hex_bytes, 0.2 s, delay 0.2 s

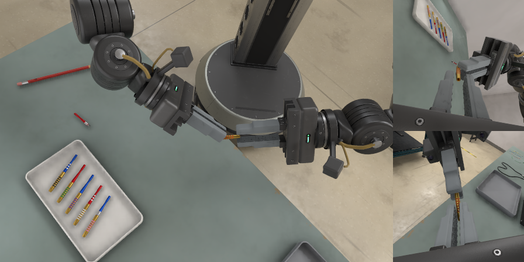R 96 496 230, 86 38 -36, -11 -53 -84, 6. L 142 495 225, -97 25 -2, -22 -81 55, 16. Camera 636, 10 90 42, 99 -11 0

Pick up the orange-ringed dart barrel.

80E7FC815800800800FF5800800800800800800DBA
